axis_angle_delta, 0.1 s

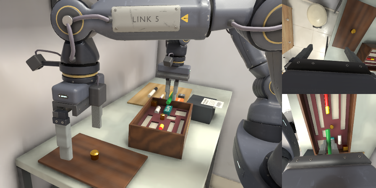R 436 -30 133, 1 2 -100, 100 -6 1, 14. L 562 378 177, 0 0 -100, 0 -100 0, 110. Base. Camera 361 717 416, 23 -91 -35, -96 -26 5

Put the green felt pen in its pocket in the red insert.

right position: -0.8 5.4 -0.2; rotation: 0.82 0.57 0.00 0.7; gripper: 1.1
left position: 0.0 0.0 0.0
base: 0.0 0.0 0.0
